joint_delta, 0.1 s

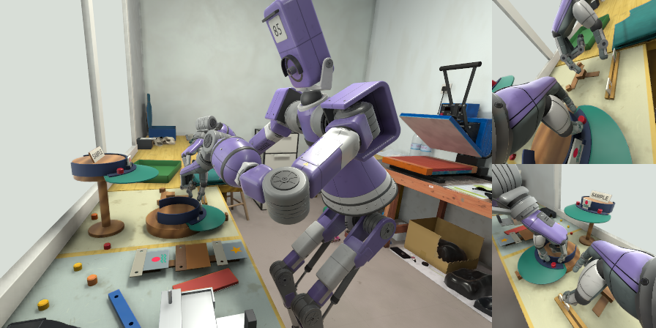R joints 52 44 -8 121 73 -84 19, 454 -158 116, -19 38 -91, 89 45 0, 28, tips 15 17 124, 15 76 125, 6 43 74, -10 40 66. L joints 90 27 -68 112 50 -71 26, 482 -54 71, 2 -3 -100, -63 78 -3, 12, tips 15 -28 124, 15 -67 125, 7 -43 74, -10 -40 66. Torso joints 368. Base. Camera 572 756 379, -30 -92 -24, -95 30 4

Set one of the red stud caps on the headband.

R500500500500500500500501t500500500i500500500m500500499r500500500 L502500501501502498500501t500500500i500500500m500500500r500500500 B500500500
